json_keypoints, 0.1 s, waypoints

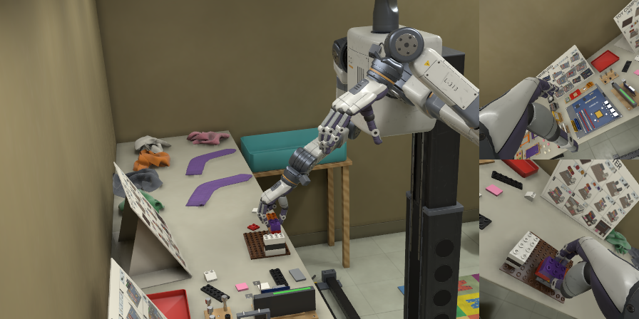R 357 -163 76, 1 1 -100, 100 -3 1, 25, tips 14 28 124, 23 68 125, 6 68 125, -10 43 56, -22 42 51. L 309 451 537, 0 0 -100, -100 0 0, 96, tips 15 12 123, 21 -106 124, 4 -106 125, -13 -107 122, -28 -104 102. Base. Camera 715 1605 948, -14 -93 -34, -98 17 -7
{"right": {"points": [355.3, -163.6, 195.7, 333.9, -162.2, 75.5, 379.2, -163.5, 76.0], "thumb": [13.6, 27.8, 123.7], "index": [23.0, 68.1, 124.8], "middle": [5.7, 68.0, 124.6], "ring": [-10.4, 43.3, 55.6], "little": [-22.0, 41.6, 50.9]}, "left": {"points": [309.0, 451.4, 656.8, 251.2, 451.4, 536.7, 367.2, 451.4, 536.9], "thumb": [15.0, 12.0, 123.1], "index": [21.1, -105.7, 124.2], "middle": [4.0, -106.2, 125.3], "ring": [-12.6, -106.9, 121.5], "little": [-28.1, -104.4, 102.2]}, "base": [0.0, 0.0, 0.000]}

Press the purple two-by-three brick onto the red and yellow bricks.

{"right": {"points": [354.0, -164.8, 183.4, 338.7, -164.2, 63.4, 369.5, -165.5, 63.4], "thumb": [18.6, 59.8, 110.7], "index": [21.4, 52.3, 120.1], "middle": [5.2, 51.3, 117.9], "ring": [-10.2, 42.7, 55.7], "little": [-21.4, 41.1, 51.7]}, "left": {"points": [310.5, 450.6, 656.2, 252.6, 450.7, 536.2, 368.6, 450.6, 536.3]}, "base": [0.0, 0.5, 0.000]}
